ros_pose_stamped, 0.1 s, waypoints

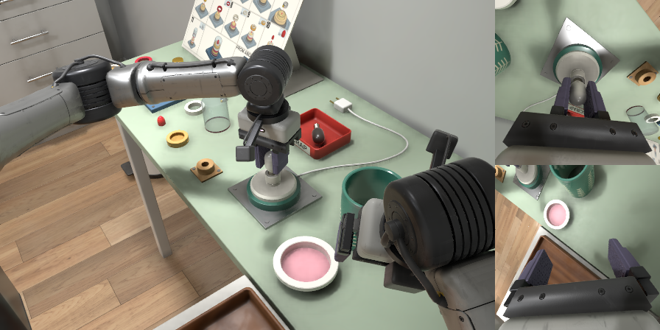R 470 -93 205, 23 43 -88, 70 -70 -16, 94. L 538 237 86, 0 0 -100, -39 92 0, 25. Base. Camera 184 -305 635, 37 66 -65, 83 -55 -9
right_pose: {position: {x: 0.4701, y: -0.0932, z: 0.2046}, orientation: {x: -0.902, y: -0.352, z: -0.188, w: 0.162}}
right_gripper: {position: 0.0940}
left_pose: {position: {x: 0.5384, y: 0.2372, z: 0.0856}, orientation: {x: -0.198, y: 0.980, z: -0.001, w: 0.000}}
left_gripper: {position: 0.0249}
base: {forward: 0.0000, left: 0.0000, turn_left: 0.000}

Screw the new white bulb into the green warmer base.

right_pose: {position: {x: 0.4701, y: -0.0934, z: 0.2049}, orientation: {x: -0.902, y: -0.352, z: -0.188, w: 0.162}}
left_pose: {position: {x: 0.5384, y: 0.2372, z: 0.0837}, orientation: {x: 0.149, y: 0.989, z: -0.001, w: -0.001}}
left_gripper: {position: 0.0180}
base: {forward: 0.0005, left: 0.0000, turn_left: 0.000}
